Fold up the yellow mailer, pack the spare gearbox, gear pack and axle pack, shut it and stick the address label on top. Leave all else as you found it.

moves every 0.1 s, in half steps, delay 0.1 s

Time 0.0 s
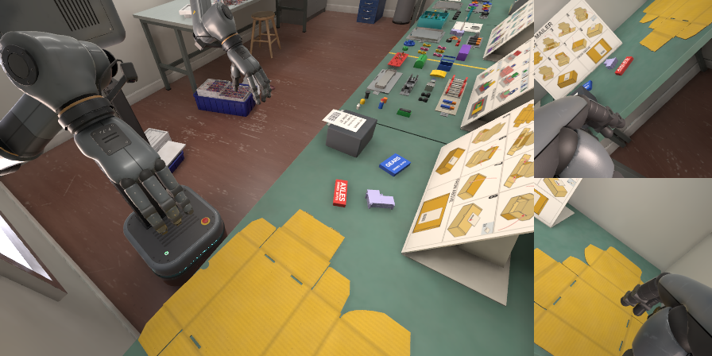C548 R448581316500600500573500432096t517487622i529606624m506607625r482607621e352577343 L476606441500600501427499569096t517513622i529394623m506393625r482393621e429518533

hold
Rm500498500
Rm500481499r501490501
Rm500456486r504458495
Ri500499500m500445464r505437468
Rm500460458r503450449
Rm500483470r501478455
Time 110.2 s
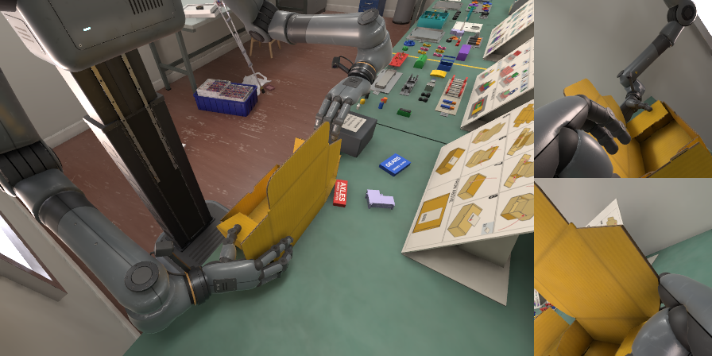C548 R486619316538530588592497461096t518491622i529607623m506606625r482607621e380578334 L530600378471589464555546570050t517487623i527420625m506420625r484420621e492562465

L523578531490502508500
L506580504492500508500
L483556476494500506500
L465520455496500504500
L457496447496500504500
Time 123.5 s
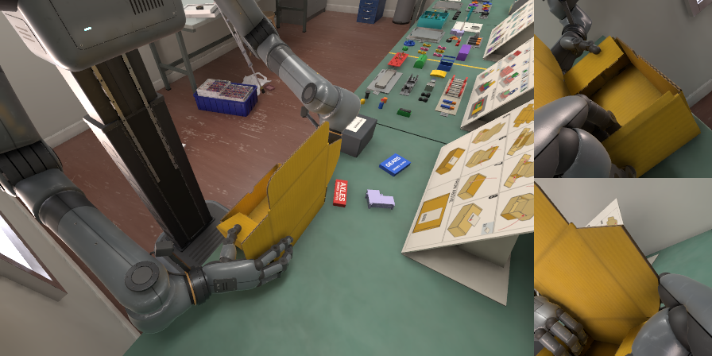C548 R486619316538530588592497461096t518491622i529606623m506606625r482607621e380578334 L515632359500600500561500579015t516462621i526431624m506430623r485430620e490568451

hold
R498514502 Lt505476489
L496502496
Lr500504499
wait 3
Lt505477490
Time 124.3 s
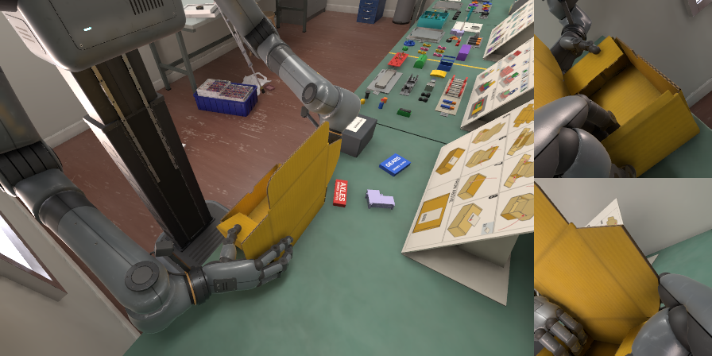C548 R486619316538530588592497461096t518491622i529606623m506606625r482607621e380578334 L515632359500600500561500579014t516462621i526431624m506430623r485431620e490568451

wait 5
Lt505478490m500505498
hold
hold
hold
Lr500505499
hold
hold
hold
hold
Lt505478491
hold
hold
Lt505476490i499517495m500507498
hold
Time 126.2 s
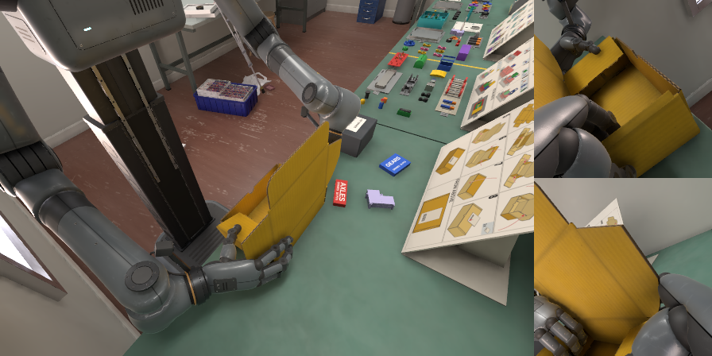C548 R486619316538530588592497461096t518491622i529606623m506606625r482607621e380578334 L515631359500600500561500579014t517462621i526431624m506431623r485432620e490568451

Lr500505499
hold
Lt505475489
Lr500505498
hold
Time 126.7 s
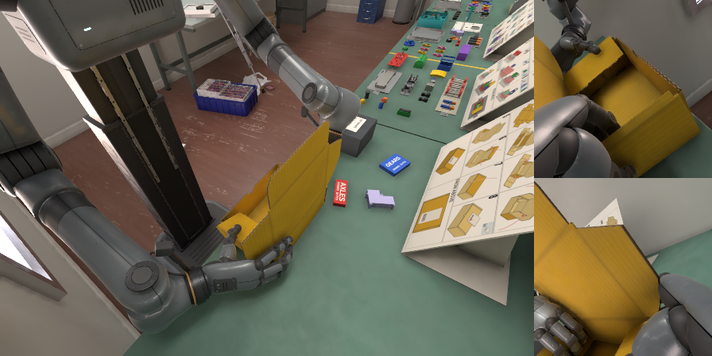C548 R486619316538530588592497461096t518491622i529606623m506606625r482607621e380578334 L515631359500600500561500579013t517462622i525432624m506432623r486432620e490568451

hold
Lt505476490r500504499
Lr500504499
Lr500504499
Lr500504499
Lr500504499
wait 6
Lt505477490
hold
Lr500505498
Lr500505498
Lt505479491i499514495r500504499
Lt505480492i500513496m500504499r500504499
Lt504481493i500513496r500503499
Lt504482493i500512496
Li500512496r500503499
Li500511497m500503499r500503499
Li500511497r499503499
Lt504482493i500511497r499503499
Li500511497r499503499
Li500511497r499503499
Li500511497r499503499
Li500511497r499503499
Li500511497r499503499
Li500511497r499503499
Li500511497r499503499
Li500511497r499503499
Li500511497r499503499
Li500511497r499503499
Li500511497r499503499
Li500511497r499503499
Li500511497r499503499
Li500511497r499503499
Li500511497r499503499
Li500511497r499503499
Li500511497r499503499
Li500511497r499503499
Li500511497r499503499
Li500511497r499503499
Li500511497r499503499
Li500511497r499503499
Lt503483493i500511496r499503499
Li500511496r499503499
Li500511497r499503499
Li500511497r499503499
Li500511497r499502499
Li500511497r499502499
Li500511497r499502499
Li500511497r499502500
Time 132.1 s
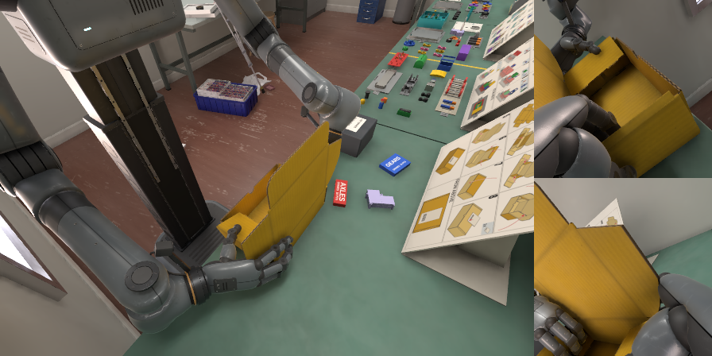C548 R486619316538530588592497461096t518491622i529606623m506606625r482607621e380578334 L515631359500600500561500579013t516462622i525433624m506432623r486433620e490568451

Li500511497r499502500
Li500511497r499502500
Li500511497r499503499
Li500511497r499503499
R496506496498498502500 Li500511497r499503499
R494496488504498514500 Li500511497r499502499
R483488472502500512500 Li500511497r499502499
R467484453498502500500t491502499 L498504496t504482494i500512496m500505498r499502499
R460486445494500490500 Li500512496r499502500
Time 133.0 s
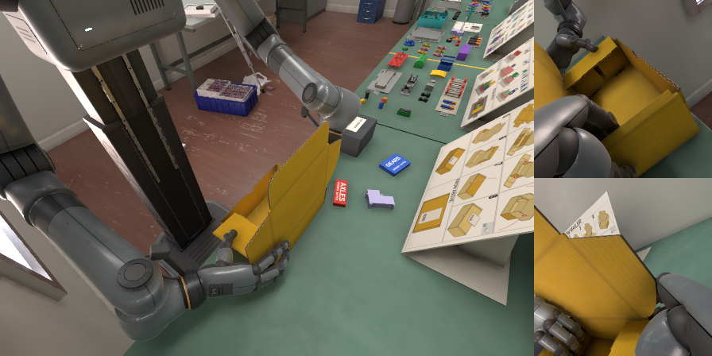C548 R484617312535531589592506461096t506493621i529606623m506606625r482607621e378577331 L515631359500600500561500579012t517461622i525433624m506432623r486433619e490568452

R458488441492496484500t497501500 Li500512496r499502500
R458490437494494486500t499501500 Li500513496r499502500
R454492431496496492500t510496502 Li500513496m500506498r499503499
R461494447498498496500t513494502 Lt503483494i500513496r499503499
R483496476t511495501 Li500513496r499503499
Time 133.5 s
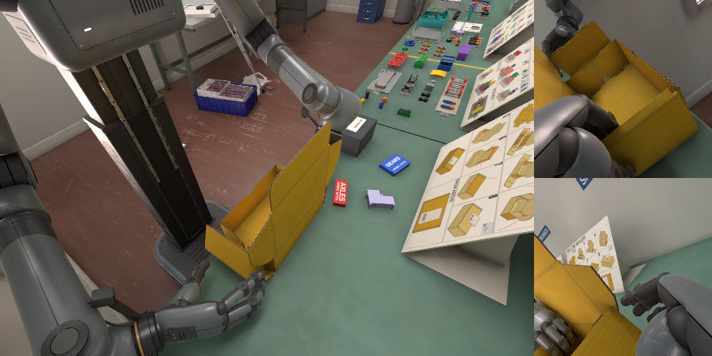C548 R471614295536531588593495464096t509491622i529606623m506606625r482607621e376575324 L515631359500600500561500579011t517460622i525433624m506433623r486433619e490568451

Lt503483493i500514496r499502499
Rt502499500 Li500514496r499502499
Li500514496r499502500
Li500514496r499502500
R498502500 Li500514496r499502500
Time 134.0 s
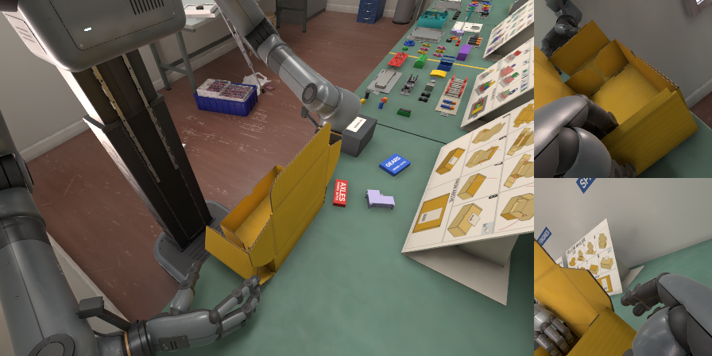C548 R470614294536531588593495464096t517487622i529606623m506606625r482607621e376574323 L515631359500600500561500579010t517460622i525433624m506433623r486433619e490568451

Li500514496r499503499
Li500514496r499503499
R500500500 Li500514496r499503499
Li500514496r499502499
Lt502484494i500513496r499502500
R494494506t500503501i499493501m500497499r500497500 Lt502486495i500512496r499502500
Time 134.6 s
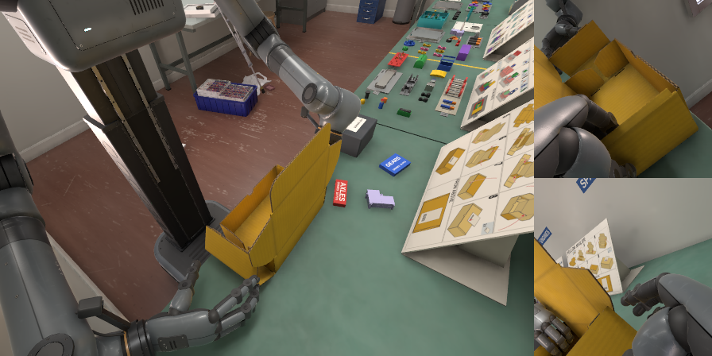C548 R470614294536531588593495464096t517487622i529606623m506606625r482607621e376574323 L515631359500600500561500579010t517460622i525433624m506433623r486434619e490568451

R471470523t500509502i499487502m500492500r501491500 Lt502489496i500510497m500504499r499501500
R451446541498498500500t500512502i499486501m500488500r501489500 Lt502491497i500508498m500503499r499501500
R447438553494494500500t500511501i499488500m500488500r501489500 Lt501493497i500506498r499500500
R458446555490490498500t500510500i499490500m500488500r501489500 L498504500t501494498i500505498m500502499r499500500
R485466550482486498500t500509500i499490500m500488500r501489500 Li500505499r499500501
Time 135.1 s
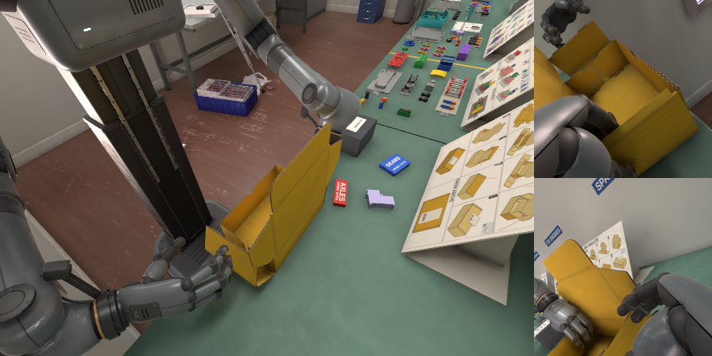C548 R460603303534534588594494466073t517501624i527588625m506592625r483593621e363573330 L515631358500600500561500579011t517461622i525433624m506433623r486433620e490568451

R509484546476480497500t500509500i500496500m500489500r501489500 Lt501494499i500505499m500501500r499500501
R521496541474478497500t500509500i500496500m500495500r500496500 Li500504499r499500500
R525500537472478497500t500499500i500499500m500500499r500496500 Lt501495499i500504499r499501500
R525500535472478497500t500502500i500495500m500499500 Lt501494498i500504499r499501500
R525500537472478497500t500502499i500499499 Li500504499r499500500
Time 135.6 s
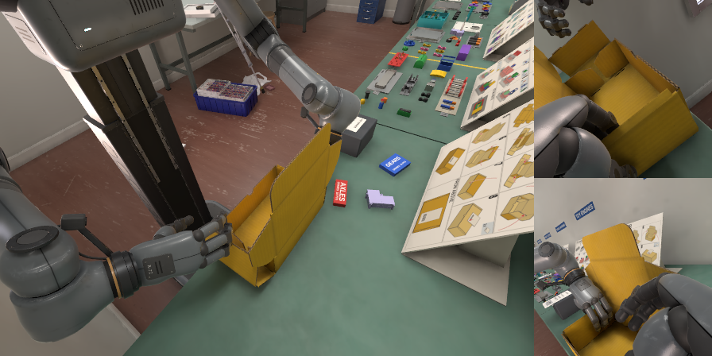C548 R463600316517556581598485490055t517510624i527580625m506582624r484581621e360572330 L515631358500600500561500579013t517462623i525433624m506432623r486433620e490568451

R525502537472480499500t500502499 Li500504499r499501500
R525502537472480497500i500501500 Li500504499
R525502537472478497500t500501500 Lt501495499r499501500
R525500537472478497500
R525500537474480497500
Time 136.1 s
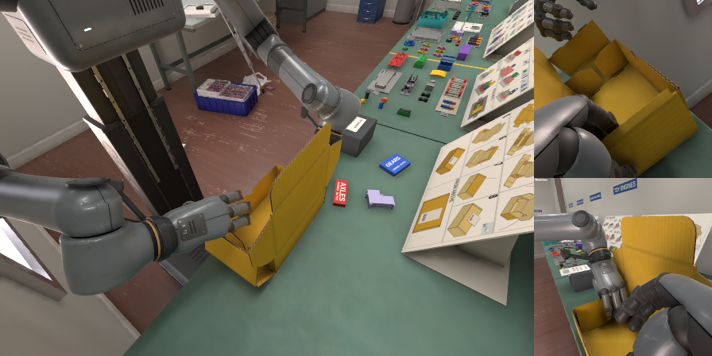C548 R469601325504574567598484512051t517513623i527580625m506580625r484580621e363572326 L515631358500600499561500579013t517462623i525433624m506432623r486433620e490568451

R525502539472480497500
R523502539472480497500
R523502539472480497500
R523502539472480497500
R523502539472478497500
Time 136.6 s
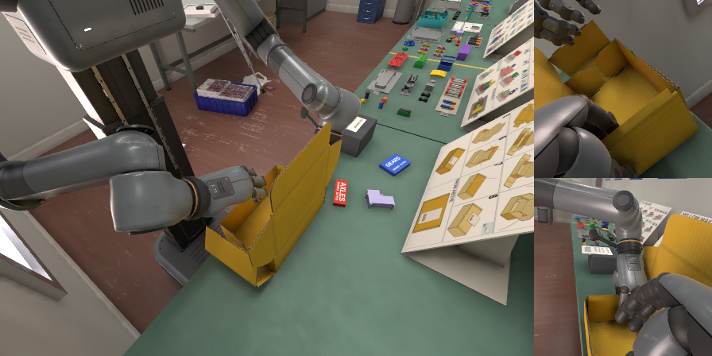C548 R476602336494591542592488537050t517513623i527579625m506580625r484580621e371572320 L514631358500600500561500579013t517462623i525433624m506432623r486433620e490568451

R523504539472478499500
R525504539472480499500
R523502539474480497500
R521502539474478497500
R523504539472478497500
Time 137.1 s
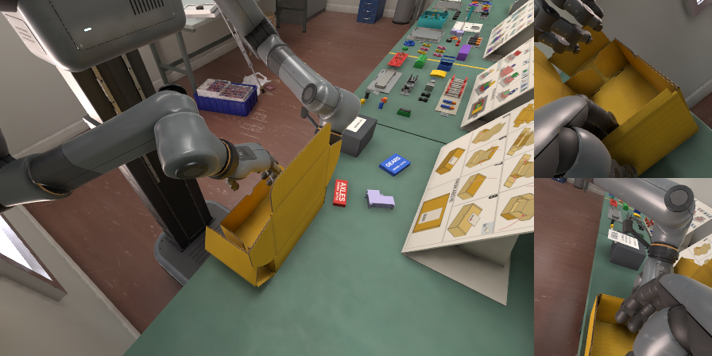C548 R482603344490598518583498556050t517513623i527579625m506580625r484580621e379572317 L514631358500600499561500579013t517462623i525433624m506432623r486433620e490568451

R525506541472480497500
R523510543472480497500
R525516543474480497500
R527532543480484497500
R525540537486488498500
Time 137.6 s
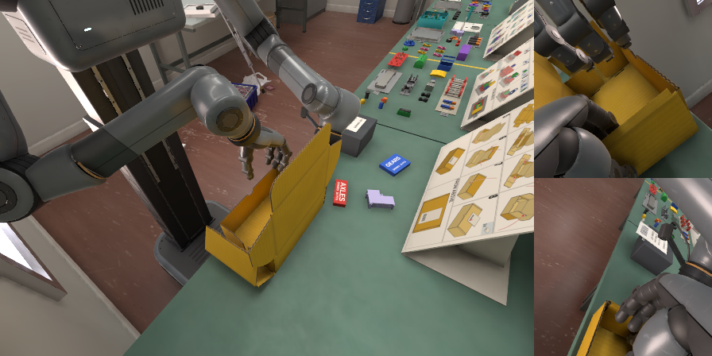C548 R489607355492599490571513569050t517513623i527579625m506580625r484580621e393571316 L514631358500600499561500579013t517462623i525433624m506432623r486433620e490568451

R513526520
R504508506
hold
R500500500500500500500
R500500500i500501500
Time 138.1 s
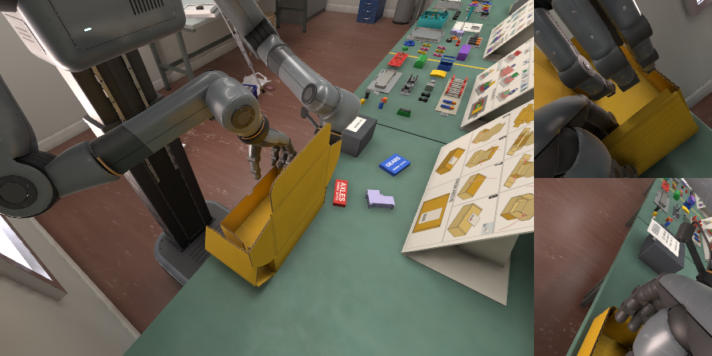C548 R491611359493599485568516571050t517513623i527579625m506580625r484580621e398572318 L514632358500600500561500579013t517462623i525433624m506433623r486433620e490568451

Rt517508501i501511500m500505501r500501500
Rt544531492i503531494m500525502r499512500
Rt552553476i505549482m500547495r497532497
Rt533566460i505545478m500561478r495549486
Rt496562459i503527482m500544477r495547478
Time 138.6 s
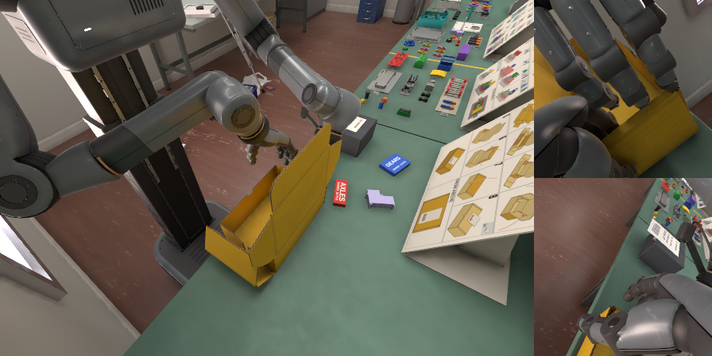C548 R491611359493599485568516571051t570552610i531621614m506618624r482604621e398572318 L514632358500600499561500579013t517462623i525433624m506433623r486433620e490568451

Rt485538474i501511491r497525485
Rt488515490i500503497m500506494
Rt496503498i499492506m500498501r500499500
Rt501499501i497470512m500478513r501488507
Rt504496502i495453506m500454514r503466511
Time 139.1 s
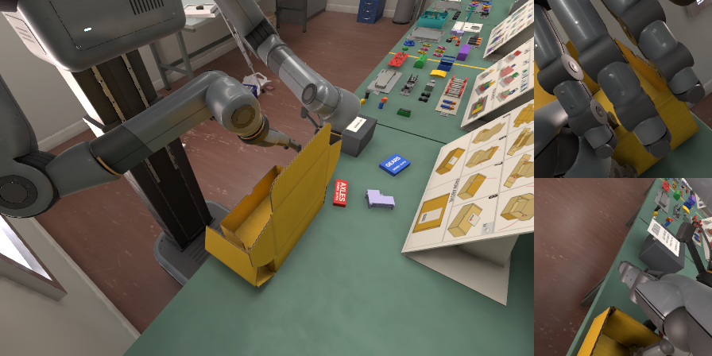C548 R491611359493599485568516571024t562600576i532633606m506648606r479637604e398572318 L515632358500600499561501579013t517462623i525433624m506432623r486433620e490568451

Rt504496503i496457496m500444503r505451504
Rt503496502i498476493m500459493r504460496
Rr502476491
Ri500496498
hold
